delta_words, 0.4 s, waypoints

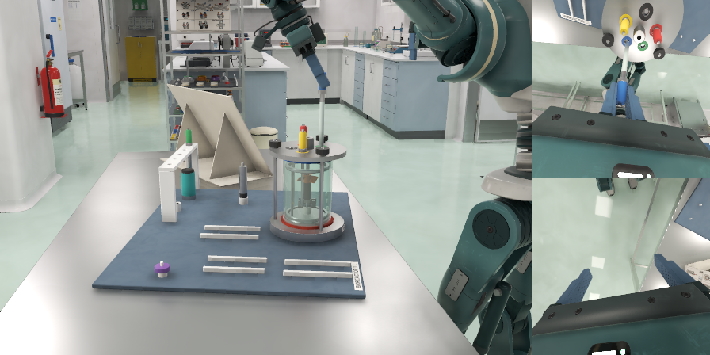R 463 96 1620, 0 100 0, -86 0 -51, 110. L 119 123 1173, 47 88 -4, 8 0 100, 15. Base. Camera 474, 0 27 96, 100 0 0

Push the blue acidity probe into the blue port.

L down 69 near 1 tipaway 0 close 15 B500500500
